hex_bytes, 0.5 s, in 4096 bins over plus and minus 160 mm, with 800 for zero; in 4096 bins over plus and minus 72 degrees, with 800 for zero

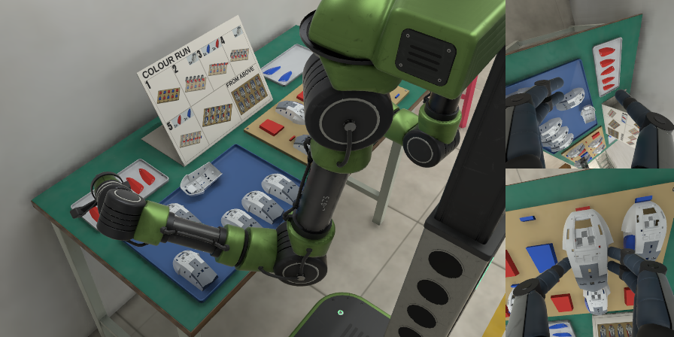R 242 980 1209, 0 100 0, -68 0 -74, 49, tips 0 -34 145, 12 33 147, -12 32 146. L -310 868 753, -17 87 47, -46 -49 74, 75, tips 0 47 145, 12 -46 147, -12 -46 146. Base. Camera 1050, 0 70 71, 100 0 0

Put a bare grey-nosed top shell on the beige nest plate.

7F27F49BA7EE7ED7EEBB580080080080080080080080080080080080080080080065A800800800800800800800800800800800800
